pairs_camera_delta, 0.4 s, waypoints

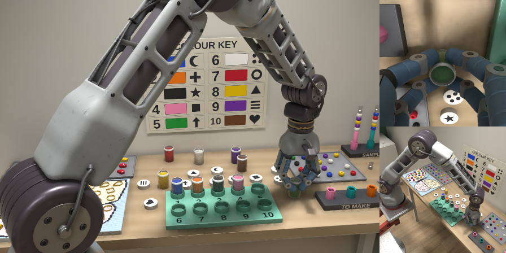R 270 144 915, 4 92 39, -100 6 -5, 6, tips 19 -11 146, 18 11 146, -18 11 146, -18 -11 146. Camera 537, -3 -92 -39

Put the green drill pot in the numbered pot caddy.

position x=-24 y=-41 z=-16 grip=-6 thumb thumb_x=+0 thumb_y=+2 thumb_z=-1 index index_x=+0 index_y=-3 index_z=-1 middle middle_x=+0 middle_y=-3 middle_z=-1 ring ring_x=+0 ring_y=+3 ring_z=-1
